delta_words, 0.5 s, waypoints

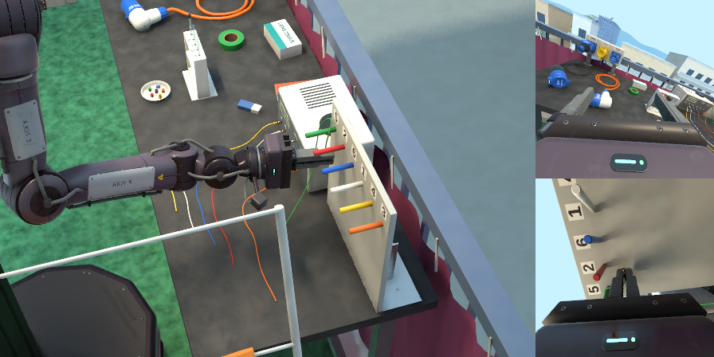R 91 1152 1067, 99 4 15, -5 100 2, 5. L -508 1189 1661, 94 7 32, 33 -29 -90, 110. Base. Camera 2186, -1 75 66, 100 2 0

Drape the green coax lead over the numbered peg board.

R right 13 down 21 near 38 tipaway 16 cw 13 tipright 1 close 5 L away 1 tipaway 0 B500500500
